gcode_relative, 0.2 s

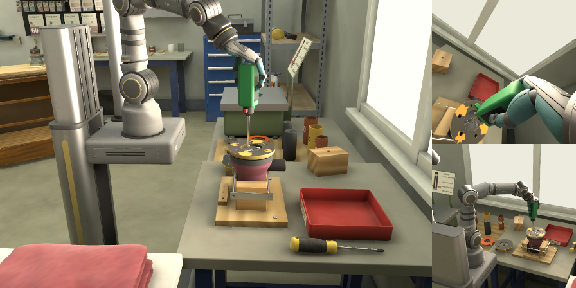R 412 -240 326, 5 0 -100, 92 -40 4, 36, tips 13 13 104, 17 62 105, 3 61 105. Base. Camera 397 -1211 521, -7 94 -34, 100 7 -2

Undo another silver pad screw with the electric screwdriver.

G91 G1 X0.0 Y0.0 Z0.0 A0.0 B0.0 C0.0 S21.0
